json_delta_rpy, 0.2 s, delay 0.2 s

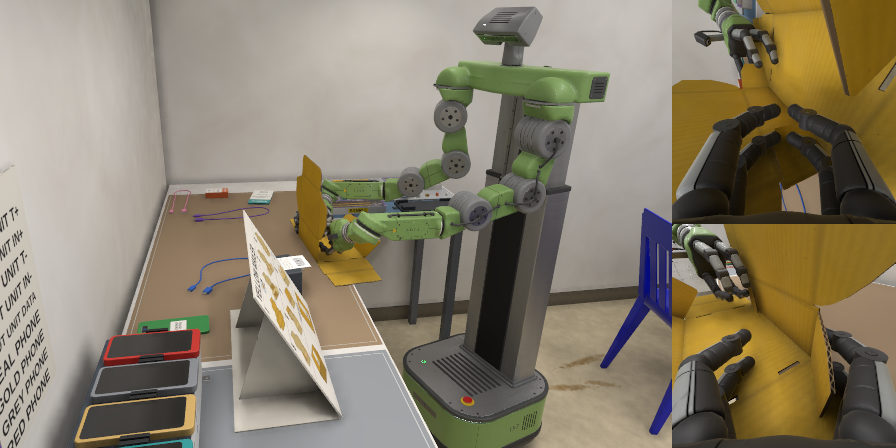R 567 -280 829, 66 71 -25, 73 -68 0, 71, tips 18 -44 147, 18 44 147, -18 44 147, -18 -45 147. L 598 -107 858, 5 -89 -46, -2 46 -89, 7, tips 19 11 147, 18 -12 147, -18 -11 146, -18 11 147. Base. Camera 1273 1190 1464, -45 -82 -35, -88 47 3

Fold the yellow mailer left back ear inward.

{"right": {"grip": 0.45, "middle": {"middle_x": 0.0, "middle_y": -0.9, "middle_z": 0.3}, "ring": {"ring_x": 0.0, "ring_y": 0.9, "ring_z": -0.4}}, "left": {"position": {"x": -10.1, "y": 40.7, "z": 2.4}, "rotation": {"roll": 0.8, "pitch": 0.3, "yaw": 1.4}, "grip": 0.24, "middle": {"middle_x": 0.0, "middle_y": 4.6, "middle_z": -0.8}, "ring": {"ring_x": 0.0, "ring_y": 1.6, "ring_z": 0.0}}}
